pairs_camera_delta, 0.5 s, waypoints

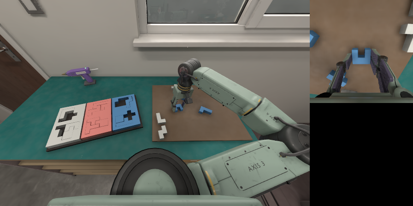R 139 19 609, 0 64 77, -98 16 -14, 49. Base. Head 0 50. Camera 518, 0 -64 -77

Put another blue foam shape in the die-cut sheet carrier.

position x=-5 y=-23 z=-28 rotation rx=+0.0 ry=+1.6 rz=+1.9 grip=-1 | base forward=+0 left=+0 turn_left=+0.0 | head pan=+0.1 tilt=-0.1
